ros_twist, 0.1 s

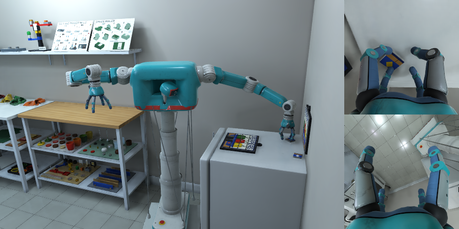R 334 -349 322, 0 0 -100, 0 100 0, 126, tips 0 -73 123, 72 0 123, 0 72 123, -72 0 123. L 42 795 29, 1 0 -100, 52 -85 1, 57, tips 0 34 123, 34 0 123, 0 -36 124, -35 0 123. Base. Camera 1764 307 756, -94 -15 -31, -14 99 -4

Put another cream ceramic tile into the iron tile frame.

right_twist: {linear: {x: 0.000, y: 0.000, z: 0.000}, angular: {x: 0.00, y: 0.00, z: 0.00}}
right_gripper: {position: 0.126}
right_thumb: {thumb_x: 0.000, thumb_y: 0.000, thumb_z: 0.000}
right_index: {index_x: 0.000, index_y: 0.000, index_z: 0.000}
right_middle: {middle_x: 0.000, middle_y: 0.000, middle_z: 0.000}
right_ring: {ring_x: 0.000, ring_y: 0.000, ring_z: 0.000}
left_twist: {linear: {x: -0.022, y: 0.071, z: 0.020}, angular: {x: 0.02, y: 0.02, z: -0.01}}
left_gripper: {position: 0.057}
left_thumb: {thumb_x: 0.000, thumb_y: 0.000, thumb_z: 0.000}
left_index: {index_x: 0.000, index_y: 0.000, index_z: 0.000}
left_middle: {middle_x: 0.000, middle_y: 0.026, middle_z: -0.009}
left_ring: {ring_x: 0.000, ring_y: 0.000, ring_z: 0.000}
cmd_vel: {linear: {x: 0.000, y: 0.000}, angular: {z: 0.00}}
